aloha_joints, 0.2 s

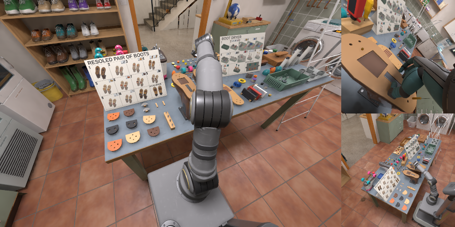R joints 6 13 -24 79 -26 73 66, 432 -275 195, 2 3 -100, -1 -100 -3, 19, tips 14 19 91, 13 64 92, 5 37 62. Torso joints 384. Base. Head -22 50. Camera 11 129 552, 60 -24 -77, -37 -93 0
[0.106, 0.225, -0.422, 1.372, -0.459, 1.270, 1.158, 0.23, 0.014, 0.019, 0.091, 0.013, 0.064, 0.092, 0.005, 0.037, 0.062, 0.384, 0.000, 0.000, 0.000, -0.382, 0.872]

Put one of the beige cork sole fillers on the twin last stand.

[0.098, 0.225, -0.421, 1.328, -0.481, 1.306, 1.140, 0.21, 0.014, 0.019, 0.091, 0.014, 0.060, 0.092, 0.005, 0.037, 0.062, 0.384, 0.000, 0.000, 0.000, -0.382, 0.871]
